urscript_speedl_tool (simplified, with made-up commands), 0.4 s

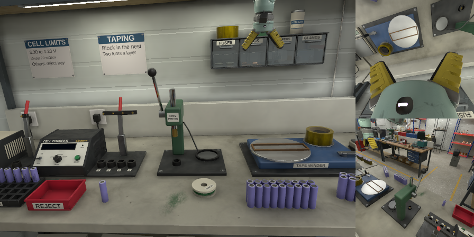R 317 26 922, 0 100 -1, -99 0 17, 87. Camera 1410, -2 29 96, 100 5 0

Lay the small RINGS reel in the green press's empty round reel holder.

speedl(in_tool([0.131, 0.161, 0.111, 0.01, 0.00, -0.17]), a=5)
rq_move(1)
